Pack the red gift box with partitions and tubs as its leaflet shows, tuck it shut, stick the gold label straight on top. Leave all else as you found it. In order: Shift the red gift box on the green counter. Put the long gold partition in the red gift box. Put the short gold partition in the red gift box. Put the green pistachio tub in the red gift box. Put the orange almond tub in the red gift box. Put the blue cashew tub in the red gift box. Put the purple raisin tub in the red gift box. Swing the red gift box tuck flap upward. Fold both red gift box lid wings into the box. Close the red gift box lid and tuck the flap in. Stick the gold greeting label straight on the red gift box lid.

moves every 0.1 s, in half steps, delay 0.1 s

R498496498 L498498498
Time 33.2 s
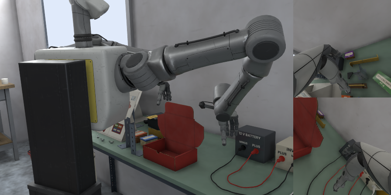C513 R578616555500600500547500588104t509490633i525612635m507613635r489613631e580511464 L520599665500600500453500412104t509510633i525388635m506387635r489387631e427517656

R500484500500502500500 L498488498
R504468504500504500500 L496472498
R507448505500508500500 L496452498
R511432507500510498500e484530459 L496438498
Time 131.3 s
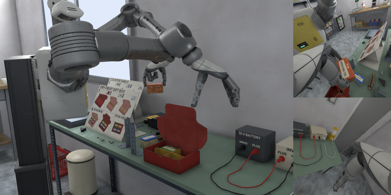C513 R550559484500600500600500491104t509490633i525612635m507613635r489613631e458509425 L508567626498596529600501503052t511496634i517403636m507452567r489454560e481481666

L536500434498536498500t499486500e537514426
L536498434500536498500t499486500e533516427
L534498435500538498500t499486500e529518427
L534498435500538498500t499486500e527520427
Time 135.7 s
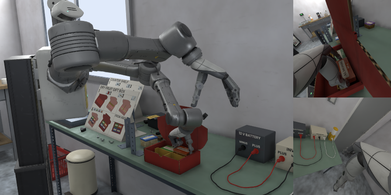C513 R550559484500600500600500491104t509490633i525612635m507613635r489613631e458508425 L536638582520595522569502427052t511496634i517403636m507452567r489454560e500551614

L498496502t498486500
Lt498486500
Lt498486500
Lt499489500i501510500
Lt499496500i500503500
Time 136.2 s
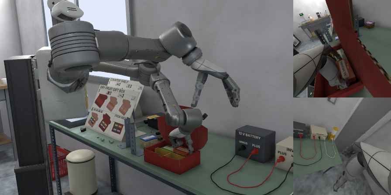C513 R550559484500600500600500491104t509490633i525612635m507613635r489613631e458508425 L536638582520595522569502427052t511496634i517403636m507452567r489454560e500551614

Lt500501500i499500500
Li499500500
Lt500501500i500500501
Lt500501500i501500500
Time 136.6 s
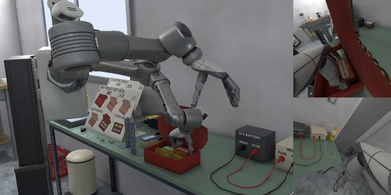C513 R550559484500600500600500491104t509490633i525612635m507613635r489613631e458508425 L536638582520595522569502427055t511497634i516401635m507452567r489454560e500551614

hold
hold
hold
L498488502t500502500
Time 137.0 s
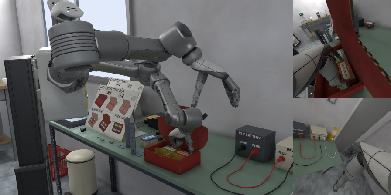C513 R550559484500600500600500491104t509490633i525612635m507613635r489613631e458508425 L536638582520595522569502427055t511498634i517401636m507452567r489454560e500551614

L498472502
L496456500
L496444500i499498500m500501505r500502504e507460505
L498426502m500502508r500501506e508430499
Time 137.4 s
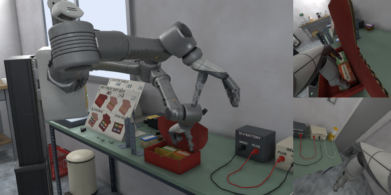C513 R550559484500600500600500491104t509490633i525612635m507613635r489613631e458508425 L536631581521595522569502427056t510499634i517401636m507452568r489454560e501548616

L496412502i499498500m500502508r500501506e507408491
Re502496502 L496406502i500499500m500500507r500501506e503406494
L496404502r500501505e500422498
L496402502m500499503e496432504
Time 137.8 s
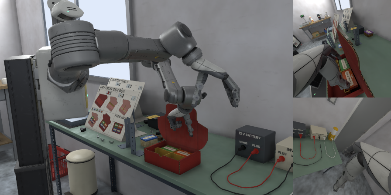C513 R550559484500600500600500491104t509490633i525612635m507613635r489613631e458508425 L536612582521595522568501427057t510499634i516399636m507454578r489456569e503529616

L496402502498498502500e491420495
L498404504e487420493
L496402502e486432499
L496404502500500500500e486438497
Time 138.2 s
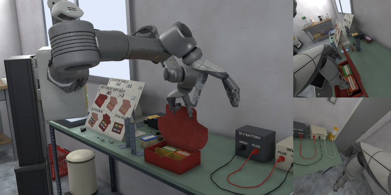C513 R550559484500600500600500491104t509490633i525612635m507613635r489613631e458508425 L536591582521596521569501428057t510499634i516399636m507453580r489456571e501511618

L496408502e479430488
L496420502e478438484
L498434502e485460491
L498452502500498500500e492480497
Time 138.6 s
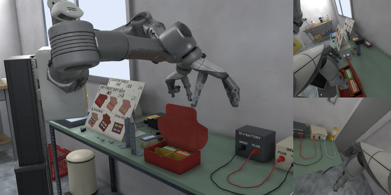C513 R550559484500600500600500491104t509490633i525612635m507613635r489613631e458508425 L536573582521596521569501427057t510499634i516399636m507453580r489456571e497496617

L498468502e496492496
L498484502e497496494
hold
hold
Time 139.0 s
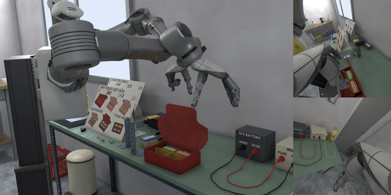C513 R550559484500600500600500491104t509490633i525612635m507613635r489613631e458508425 L536567582521596521569501428057t510499634i516399636m507453580r489456571e495492617

hold
L489498513498494500500t500503500i500497500
L482498526498486500500t499506500i500494500
L475498536496478502500
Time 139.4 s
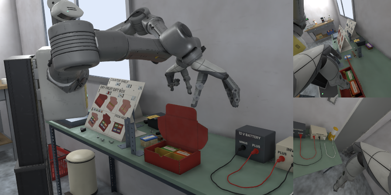C513 R550559483500600500600500491104t509490633i525612635m507613635r489613631e458508425 L535567583520596521572500430060t510501634i516397636m507453580r489456571e495491619

L472498545496472502500
L467498551496466502500e494490547
L463498556496464502500e491486553
L461496558494462503500e490486561
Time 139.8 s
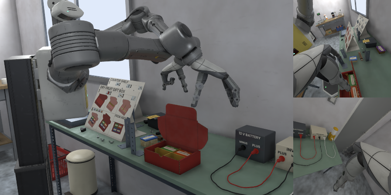C513 R550559484500600500600500491104t509490633i525612635m507613635r489613631e458508425 L529567593514597522585499448066t509505634i516393635m507453580r489456571e494489629

L461496560494462505500e490492565
L463498560494462505500e486494566
L463500560494462503500e484494566
L461498560496462502500e478492568
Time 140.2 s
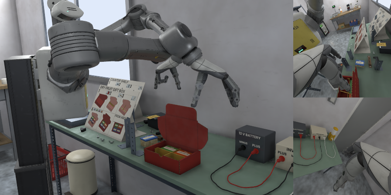C513 R550559484500600500600500491104t509490633i525612635m507613635r489613631e458508425 L521567606507598521596499474066t509505634i516393636m507453580r489456571e491485643

L461498560496462502500e474492569
L461498560494462503500e470494571
L461498560494462501500e466494571
L461498560494462501500e460494572
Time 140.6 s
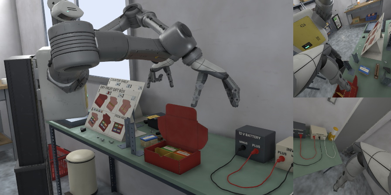C513 R550559484500600500600500491104t509490633i525612635m507613635r489613631e458509425 L513567618500598518600499502066t509505634i516393636m507453580r489456571e485483660

L461498560494462501500e456494570
L461498558494462499500e452496569
L461498558496462498500e448498569
L463498556496466500500e448500563
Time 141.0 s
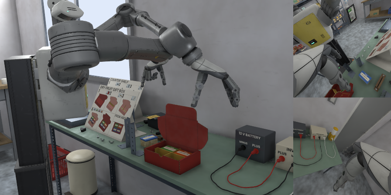C513 R550559484500600500600500491104t509490633i525612635m507613635r489613631e458508425 L505567631497599514595499531066t509505634i516393636m507453580r489456571e474480676

L465498553496468500500e449502555
L470498545496472500500e454502546
L477498534496478500500e463502536
L484498524498486500500
